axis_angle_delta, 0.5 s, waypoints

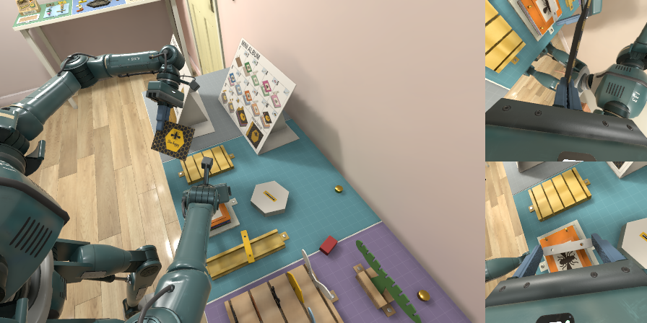R 478 22 83, 15 62 -77, 97 -23 0, 94. L 417 213 215, -48 -63 -61, -53 -35 77, 2. Base. Camera 434 -433 711, 22 62 -75, 91 -40 -7

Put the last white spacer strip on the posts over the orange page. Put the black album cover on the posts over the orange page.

right position: -1.5 2.9 -1.3; rotation: -0.01 0.01 1.00 12.2; gripper: 9.2
left position: -1.3 -0.6 0.3; rotation: -0.31 0.80 0.51 10.7; gripper: 0.0
base: 0.0 0.0 0.0
